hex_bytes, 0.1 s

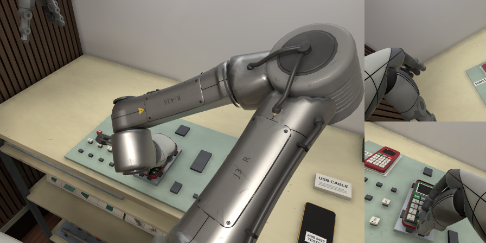R -67 582 509, -16 97 19, 56 -7 83, 0, tips 18 40 122, 19 60 124, 7 47 75, -10 45 67. L -351 305 719, 0 100 0, -32 0 -95, 104, tips 9 10 133, 25 -112 135, 7 -113 135, -11 -113 131. Camera 628, 1 65 76, 100 -2 0

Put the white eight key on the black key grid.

7FC7F08047F47FA836FFF800800800800800800800800800800800800800800800800800800000800800800800800800800800800800800800
